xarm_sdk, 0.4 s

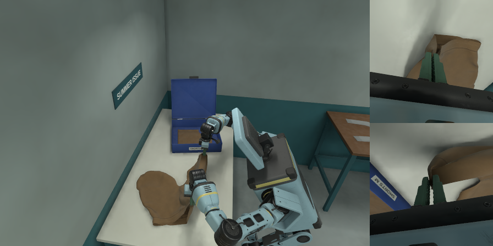R 478 -216 189, 4 0 -100, 0 100 0, 8. L 499 219 192, 9 1 -100, 98 17 9, 3. Base. Camera 399 1078 1292, 14 -82 -55, -99 -17 1
right.set_servo_cartesian([477.7, -216.5, 189.2, 180.0, 2.1, 180.0])
right.set_gripper_position(63)
left.set_servo_cartesian([499.1, 218.5, 192.0, 174.6, 0.5, 99.8])
left.set_gripper_position(22)
base.move(0.0, 0.0, 0.0)

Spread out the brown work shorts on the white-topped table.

right.set_servo_cartesian([445.3, -212.7, 161.6, 179.8, -1.0, 180.0])
right.set_gripper_position(39)
left.set_servo_cartesian([471.2, 222.5, 163.7, 176.9, 0.2, 99.3])
left.set_gripper_position(7)
base.move(-0.1, 0.0, 0.0)
